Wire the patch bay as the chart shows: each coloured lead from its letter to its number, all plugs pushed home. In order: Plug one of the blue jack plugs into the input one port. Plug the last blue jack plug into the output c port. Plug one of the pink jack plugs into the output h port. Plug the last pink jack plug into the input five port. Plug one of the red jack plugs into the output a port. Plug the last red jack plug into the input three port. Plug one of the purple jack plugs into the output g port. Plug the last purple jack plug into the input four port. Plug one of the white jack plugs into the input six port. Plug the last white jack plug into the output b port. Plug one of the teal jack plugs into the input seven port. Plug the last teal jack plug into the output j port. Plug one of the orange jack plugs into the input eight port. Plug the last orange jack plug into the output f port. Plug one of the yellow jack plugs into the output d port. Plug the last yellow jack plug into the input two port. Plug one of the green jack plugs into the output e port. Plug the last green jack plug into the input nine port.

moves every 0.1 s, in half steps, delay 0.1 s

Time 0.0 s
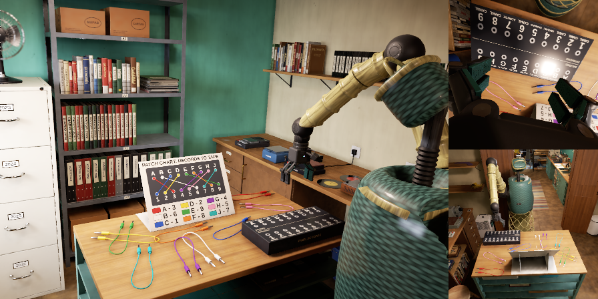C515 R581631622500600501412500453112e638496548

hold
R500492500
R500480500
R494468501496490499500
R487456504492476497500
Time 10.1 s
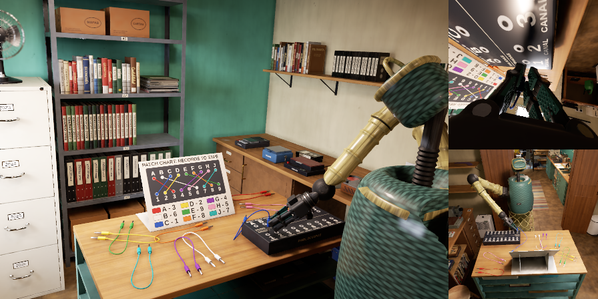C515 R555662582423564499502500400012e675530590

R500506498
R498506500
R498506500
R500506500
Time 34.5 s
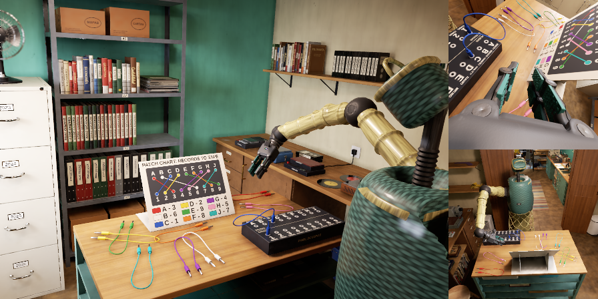C515 R541638664442567454438501579031e634549597

R494550540496564514500
R494576536498554512500
R495598530499542508500
R497604520501528506500
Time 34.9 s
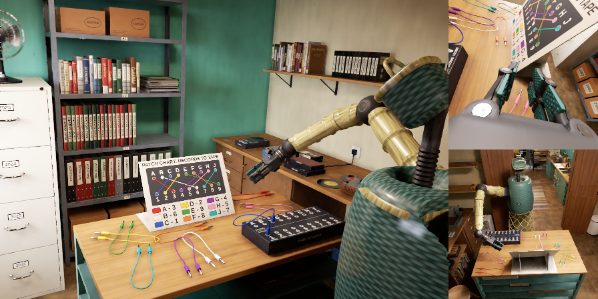C515 R539651672422560481477501597031e643552601

R498600512501516504500
R501582504502508502500
R500564500
R500542498
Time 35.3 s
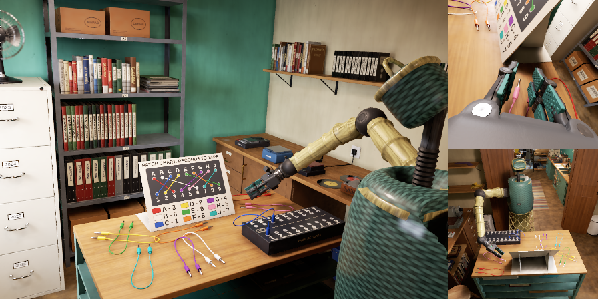C515 R539671675419557489488501599031e645564606

R500526498
R500512498
R500504500
hold
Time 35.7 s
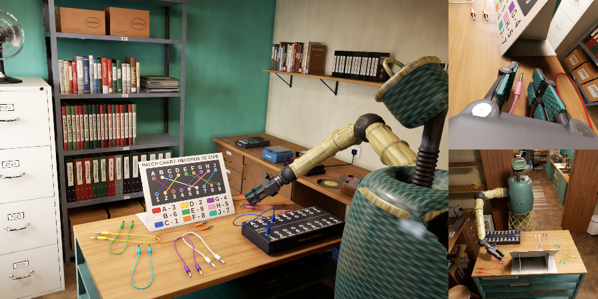C515 R539676675419557490488500599031e645567607

hold
R500500498
R502502498500504500500
R504506499500506500500
R505510497500504500500
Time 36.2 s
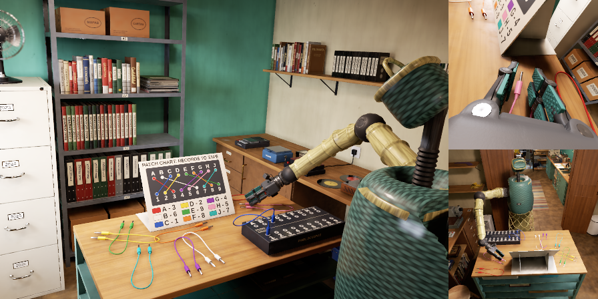C515 R540677675419557492490500599031e646567607

R501512496
R498510498
R498508500
R500510500
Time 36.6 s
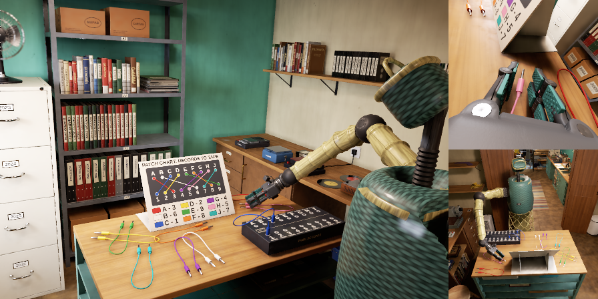C515 R540679675419558492491500600031e646568608

R500512500
R500512500
R498510498
R498510498
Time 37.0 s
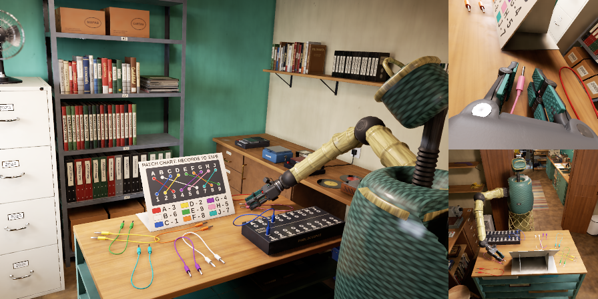C515 R540681675418557492491500600030e646570608

R500500498
hold
hold
hold
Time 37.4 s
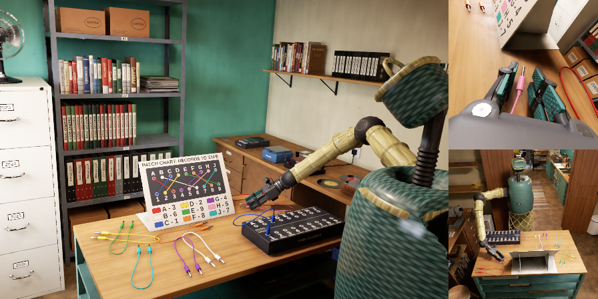C515 R540681675418557492491500600031e646570608

R498500500
hold
R498500498500500500469
hold
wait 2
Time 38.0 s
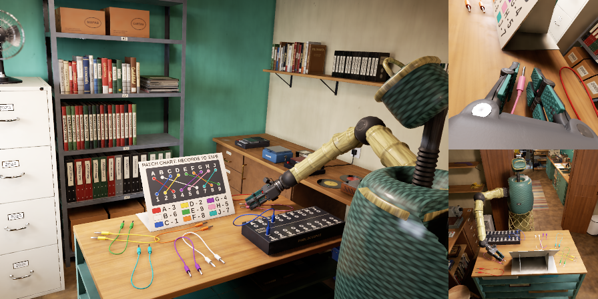C515 R540681674418557492491500600013e646570608

R500498500
hold
hold
hold
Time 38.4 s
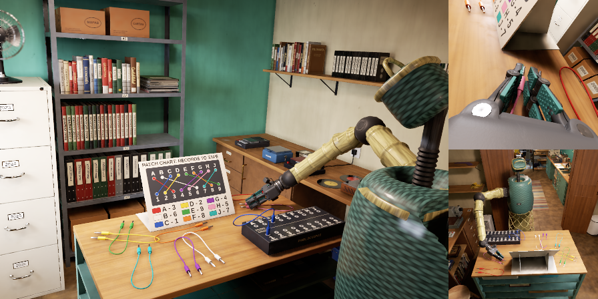C515 R540681675419557492491500600012e646570608

Re510504502
R498500498e531516509
Re546526513
Re551530512
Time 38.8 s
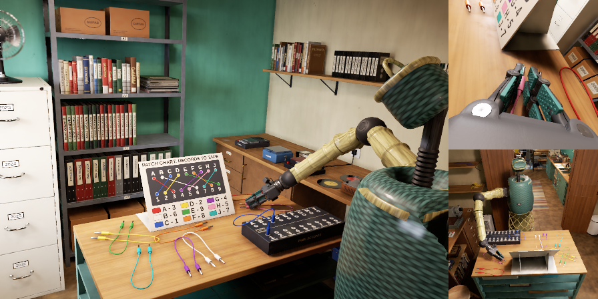C515 R540681674419558492491500600012e651573610

R500500500e549534512
R498500498500500500500e543534511
Re545536509
R500500498e543538509
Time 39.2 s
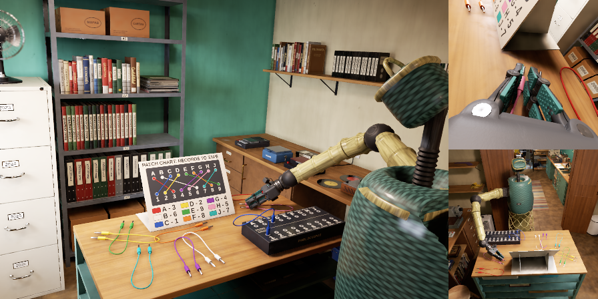C515 R540681675419558493491500600012e661580612

Re537538508
Re536536506
R498500498e534538505
Re532542505
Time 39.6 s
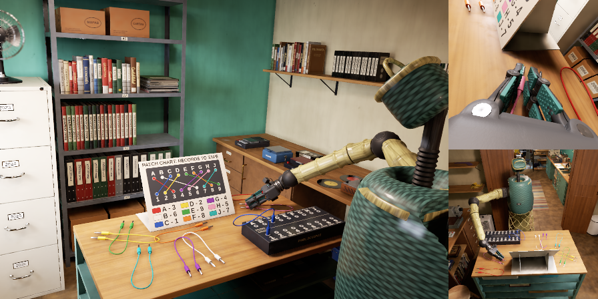C515 R540681675419558493491500600012e669588614

Re532542503
R500494500e524528502
R500486500
R498466498
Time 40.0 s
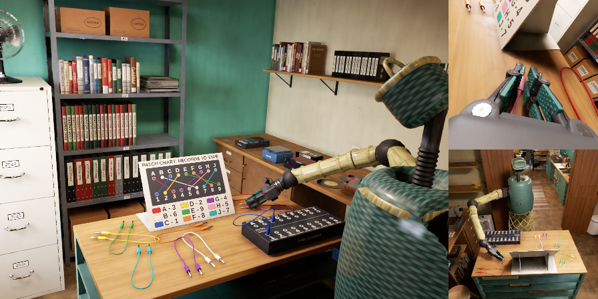C515 R540680675419558493491500600012e674593614

R500444498500498498500
R503420496
R503402496501496496500
R507392493501494494500e502422484
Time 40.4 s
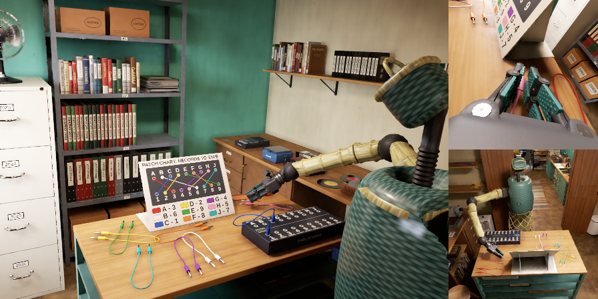C515 R540666674419558493491500600012e675581612

R509386491502490490500e499418480
R516388486502484484500e490410474
R525394480504478476500e480408471
R533410473507470469500e470414469
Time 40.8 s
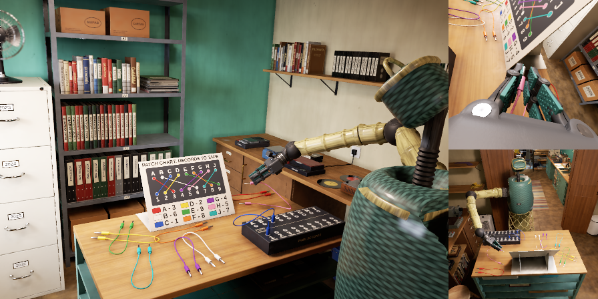C515 R543642672426565487481499598012e674562607

R541430468510464463500
R544454464512460459500
R546472463517460458500
R549484461520460461500
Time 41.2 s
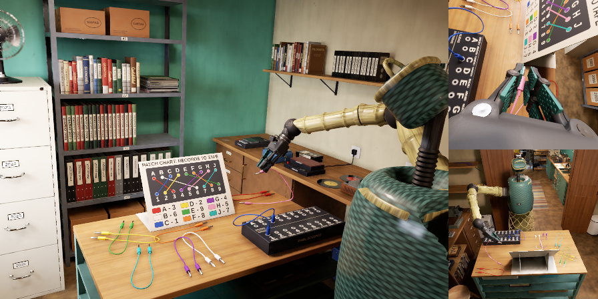C515 R553629665451584477456499590012e667546600

R551492461522460463500e472444469
R553498462524458463500e479444466
R555504462528458464500e484440461
R555506460529460468500
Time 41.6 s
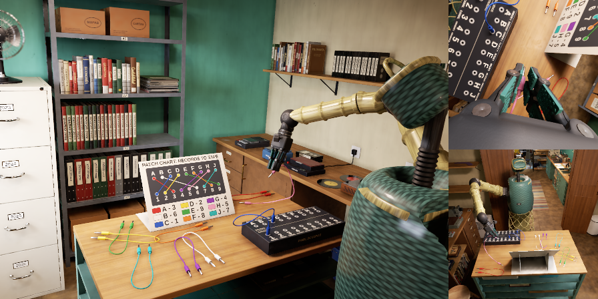C515 R564627657481597484431499572012e664533592

R555504458531460470500
R559506459535460473500
R561510461536460477500e509432441
R563510461538460480500e516434438
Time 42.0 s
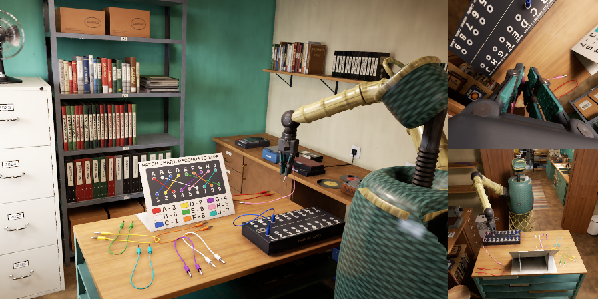C515 R577629649503600507412499548012e665518580

R565512462537460482500e513434431
R567518462539462486500e506434426
R569524462540464490500e494436422
R564534465536468491500e477446430
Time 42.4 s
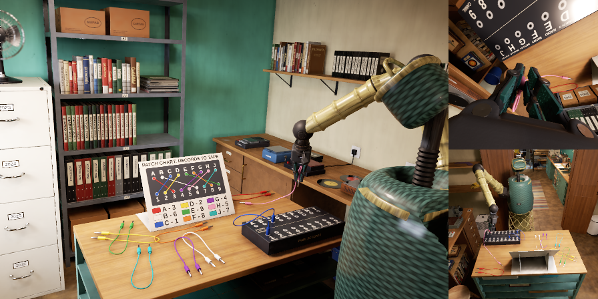C515 R591633641507592538402499520012e667504564

R556546468527474494500e458462447
R546556475521480497500e443476465
R533566481514486498500e467504507
R521570485506492499500e499530544
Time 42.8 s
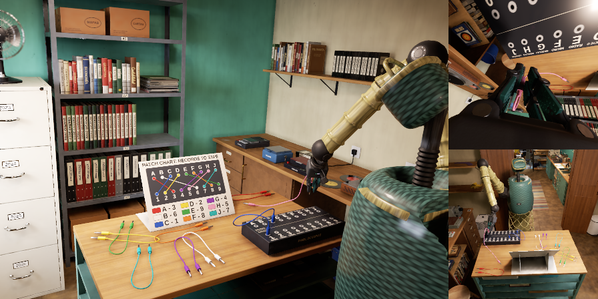C515 R603643634501583556400500501012e658499558

R513564496504496501500e508538552
R506550499e505534543
R501532496e501524531
R498516498e501514516
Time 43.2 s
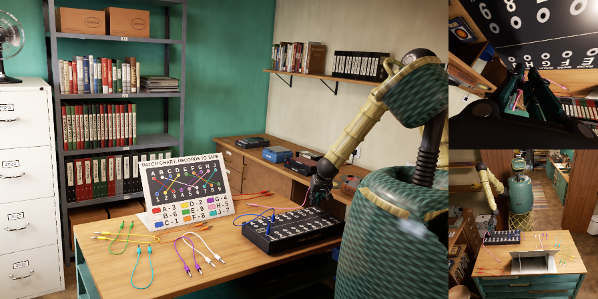C515 R605656633499582558400500498012e659506567

R500508500e501508508
Re500502502
hold
hold
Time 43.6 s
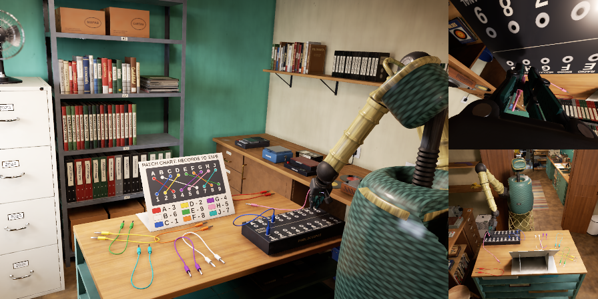C515 R605658633499582558400500498012e659507568

hold
R498502498
R499506496
R499508496
